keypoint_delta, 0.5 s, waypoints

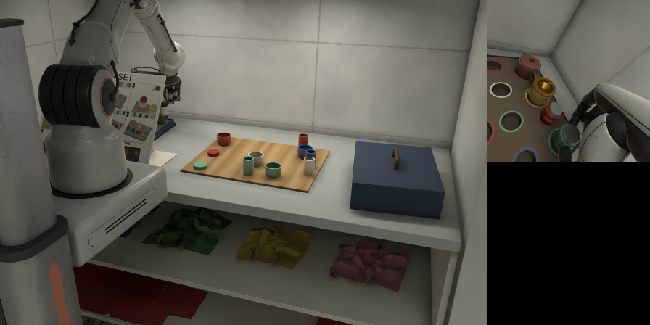R -301 536 1654, -1 100 3, -29 -3 96, 23, tips 23 35 155, 24 94 156, 9 64 89, -14 61 79, -31 60 72. Base. Camera 580, 0 40 92, 100 0 0

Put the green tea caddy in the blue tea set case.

R500508500501501495498500504t500498500i500501500m500500500r500500500l501500500 B500500500
